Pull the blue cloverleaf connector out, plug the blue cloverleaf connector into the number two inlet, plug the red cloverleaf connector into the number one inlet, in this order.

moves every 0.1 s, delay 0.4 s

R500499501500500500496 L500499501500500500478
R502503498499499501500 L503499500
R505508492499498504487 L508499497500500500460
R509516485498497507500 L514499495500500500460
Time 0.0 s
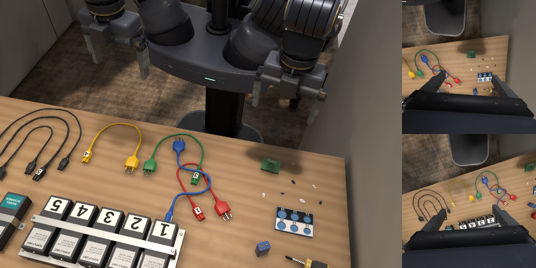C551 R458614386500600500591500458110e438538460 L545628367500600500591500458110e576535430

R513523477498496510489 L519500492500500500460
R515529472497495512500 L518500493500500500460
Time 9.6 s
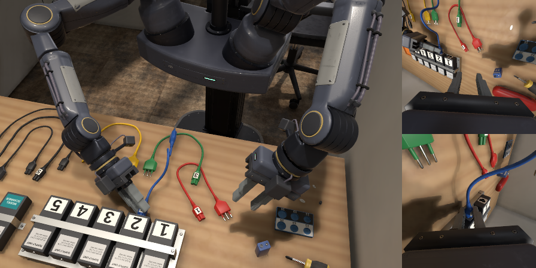C551 R467678332560557444561422486018e400618431 L523649324451586490586547480033e571554392

R497499487
R498499488
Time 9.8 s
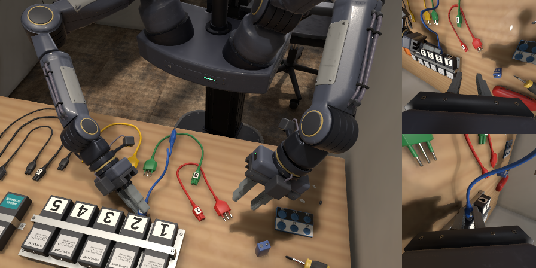C551 R467678332561558445561422486018e401618431 L523649324451586489586547480033e571554391

hold
R498499490 L500500500
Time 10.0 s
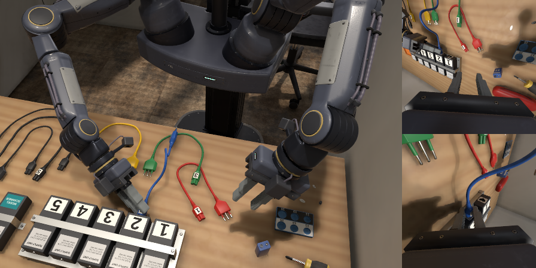C551 R467678331561557445561422486018e401619431 L523649324451586489586547480033e571554391

R498499493
R499499495e499502502
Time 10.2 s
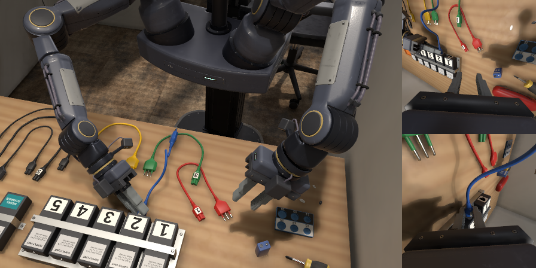C551 R467678330561558446561422486018e402619430 L523649324451586490586547480033e571554391

R500499498
R500499500
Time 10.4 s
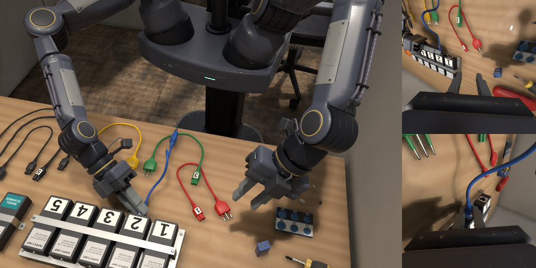C551 R467678330561558446561422486018e402619430 L522649324451586489586547480033e570554391

R501499502
R501499504
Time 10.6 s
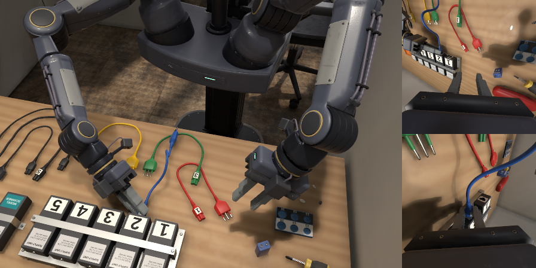C551 R467678330561558446561422486018e402619430 L522649324451586490586547480033e570554391

hold
hold
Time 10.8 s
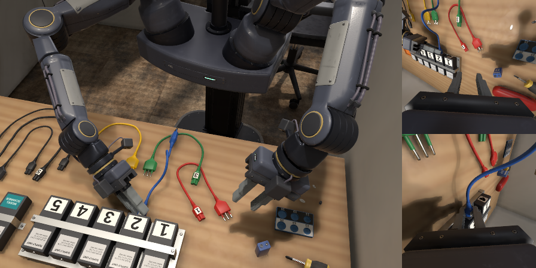C551 R467678330561558446561422486018e401620430 L522649324451586490586547480033e571554391

hold
R500499502 L500499501
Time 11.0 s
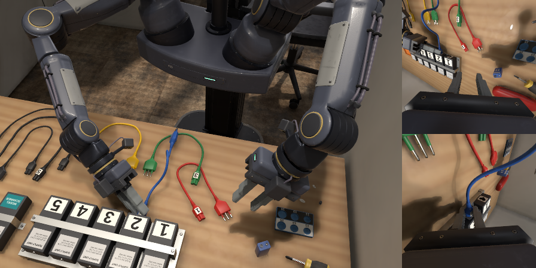C551 R467678330560557445561422486018e401619431 L522650324451586490586547480033e571553391

hold
hold
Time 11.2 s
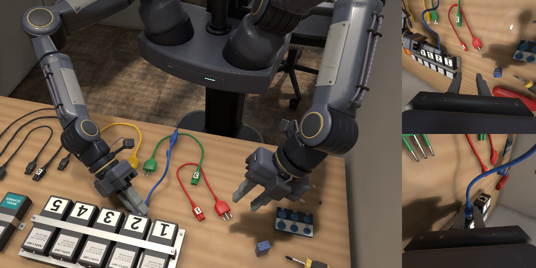C551 R467678330560557444561422486018e400619431 L523650324451586490586547480033e571553391

hold
R500499501
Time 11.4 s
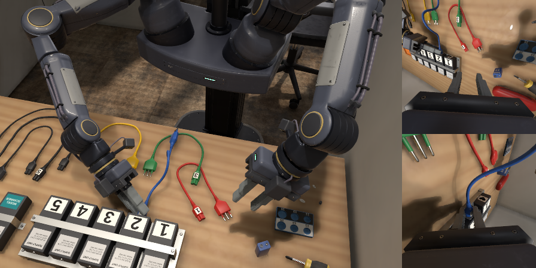C551 R467678330560557444561422486018e400619431 L523649324451586490586547480033e571553392

hold
L500499502
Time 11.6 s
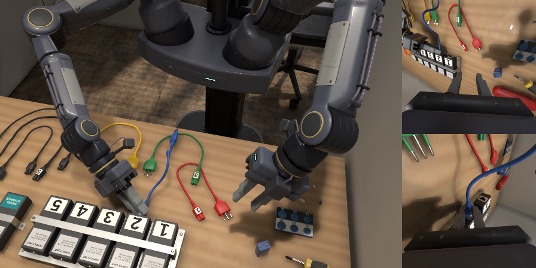C551 R467678330560557444561422486018e401619431 L523649324451586490586547480033e571553391

hold
R500499501500500500514
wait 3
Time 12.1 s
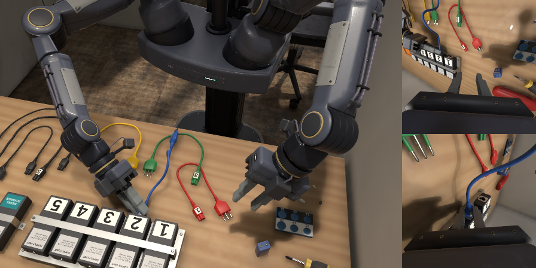C551 R467678330560557444561422486018e401619431 L523649324451586490586547480033e571553391

hold
hold
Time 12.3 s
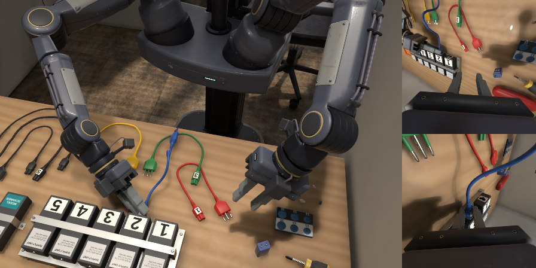C551 R467678330560557444561422486018e401619431 L523649324451586490586547480033e571553392

hold
R496495506 L497502502502496498500
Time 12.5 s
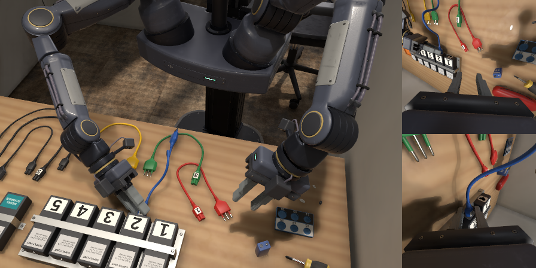C551 R467678330560557444561422486032e401619431 L523649324451586490586547480033e571553392

R491490513 L492507503504492495500
R489483518501498501500 L486510504506489492500
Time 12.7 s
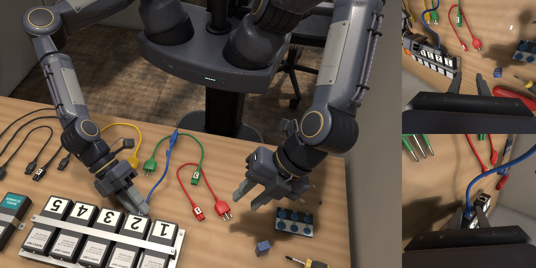C551 R467678330560557444561422486032e401619431 L523649324451586490586547480033e571553392

R491478520502494501503 L485512504507487491500
R501477516504489502500 L485512504508485490500
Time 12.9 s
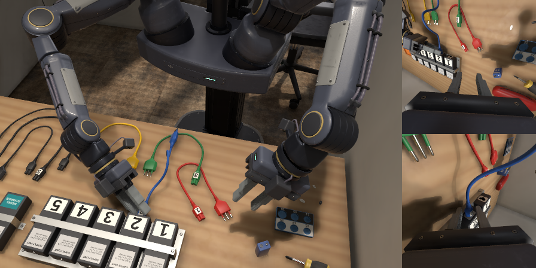C551 R467678330560557444561422486032e401619431 L523650324451587490586547480033e571553392

R513480511505485503505 L485513505508485490500
R523481507506482504500 L485512504508486490500
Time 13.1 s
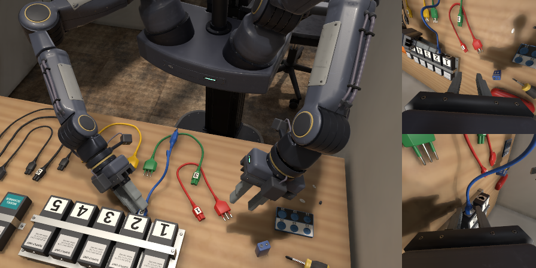C551 R464676333560557444561422486032e399617433 L521652324455589490589543488033e568553391

R524482506506482504500 L486512504507486491500
R522484506506484504500 L485513505507486491500
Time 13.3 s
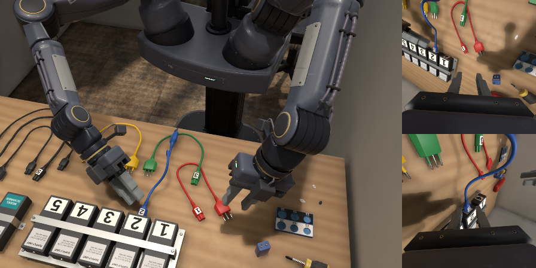C551 R463671337562559448563423487033e396613435 L517654325462592491593538499033e562553390

R518487505505487503500 L485513505507486491497
R511491504503492502500 L485515505508486491497
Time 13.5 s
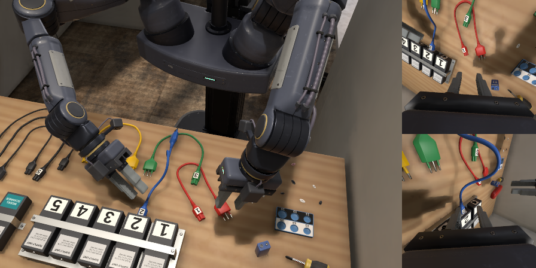C551 R466667339566562458566425492037e397611434 L514657326470595493595531511033e555553389

R505496502501496501500 L485517505508486491500
L486523505507487491500
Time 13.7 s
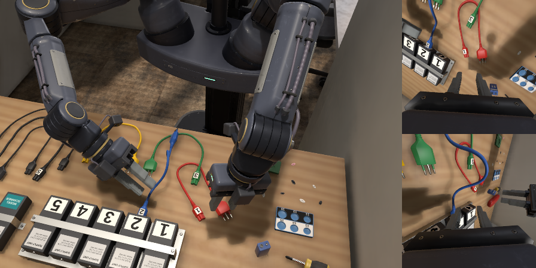C551 R471664340569566469569427497037e401609430 L511660326477597495595524522033e549554388

L487528505506489493500
L492528505504493495500
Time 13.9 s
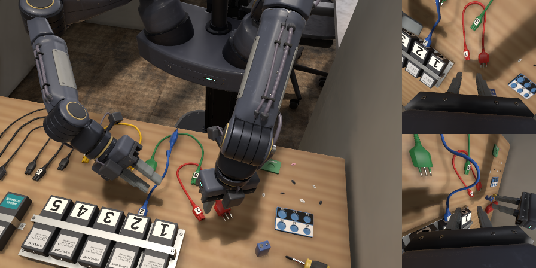C551 R475661341570568477570429501037e405607427 L508663327483599499593516532033e542556387

L497521503
L499512502
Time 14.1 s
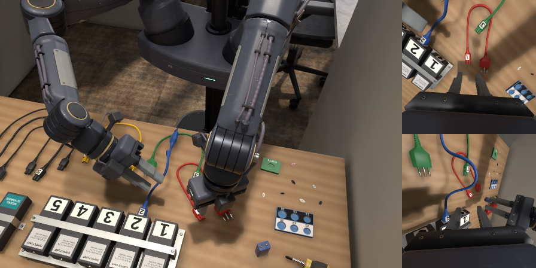C551 R475661341570569479571429502037e407606426 L505667328490599503590508542030e535559385

hold
hold
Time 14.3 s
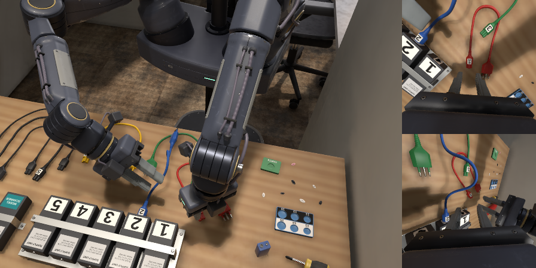C551 R475661341570569479571429502037e407606425 L502673329494600507587502549030e529564383

hold
L500504501
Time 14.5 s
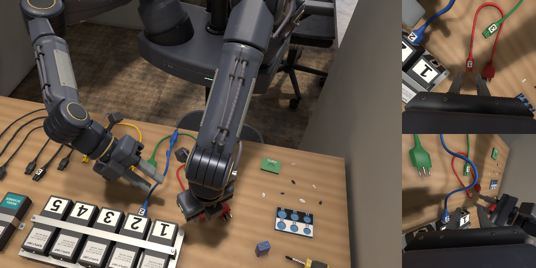C551 R475661341570569479571429502037e407606425 L502677329496600508587500550030e527568382

L500509502
L500513502
